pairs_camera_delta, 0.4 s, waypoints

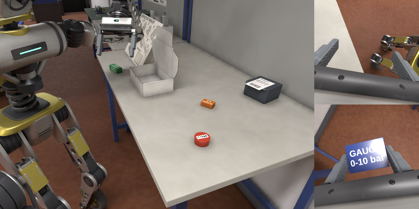R -88 290 292, 51 84 18, -49 46 -74, 74. L -148 -184 786, -10 99 -5, -98 -9 17, 110. Base. Camera 528, -1 -85 -52

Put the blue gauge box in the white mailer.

R: position x=+4 y=+0 z=+1 rotation rx=+0.0 ry=+0.0 rz=+0.2 grip=-9 | L: position x=+2 y=-1 z=+1 rotation rx=-0.1 ry=-0.1 rz=+0.1 | base forward=-21 left=+1 turn_left=-1.6
